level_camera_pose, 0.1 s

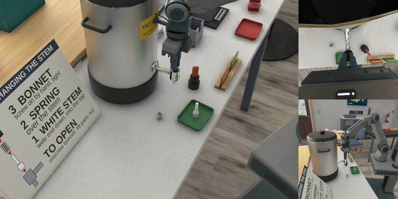R 90 938 1021, 0 100 1, 47 -1 88, 9. Camera 1105, 1 73 68, 100 -1 0
R522734505500600501547499588009

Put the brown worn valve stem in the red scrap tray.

R523729505500600501547499588000
